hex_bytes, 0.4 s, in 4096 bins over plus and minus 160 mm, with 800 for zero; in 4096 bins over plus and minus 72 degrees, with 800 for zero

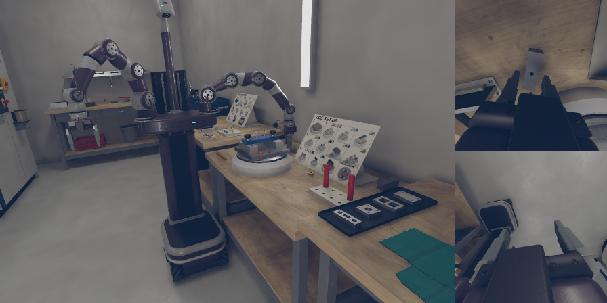R -668 282 1116, 0 100 0, -93 0 -37, 94. L 368 474 1589, -1 100 -1, -4 -1 -100, 48. Base. Camera 537, -2 30 95, 100 6 0

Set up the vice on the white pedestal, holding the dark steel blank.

80080480280080080000080280E8658008008007D3800800800
